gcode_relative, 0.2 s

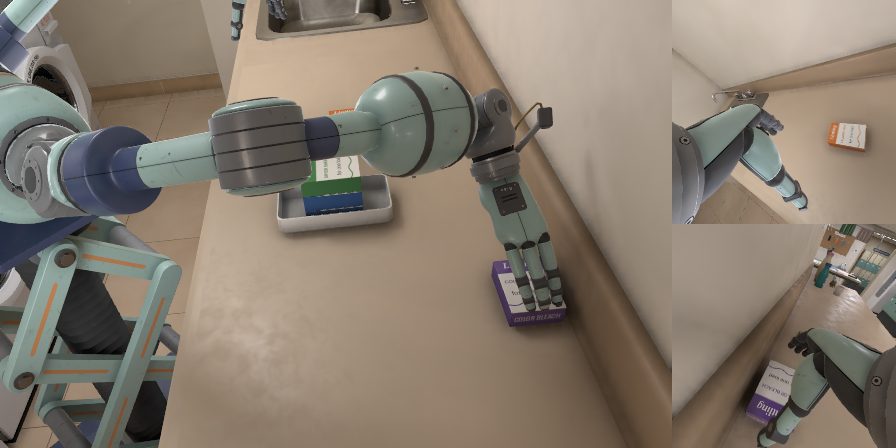R 424 -743 70, 18 -19 -97, -71 -71 1, 96, tips 15 -24 116, 21 118 117, 4 118 118, -13 118 115. L 524 -102 247, 0 0 -100, -100 0 0, 96, tips 15 12 123, 21 -106 124, 4 -106 125, -13 -107 122. Camera -122 -941 650, 51 55 -66, 67 -74 -10

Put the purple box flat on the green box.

T1 G91 G1 X-0.5 Y0.3 Z-10.8
T1 M100 (thumb) 0.0 4.2 2.1
T1 M100 (index) 0.0 -3.5 2.3
T1 M100 (middle) 0.0 -4.1 2.4
T1 M100 (ring) 0.1 -4.0 2.9
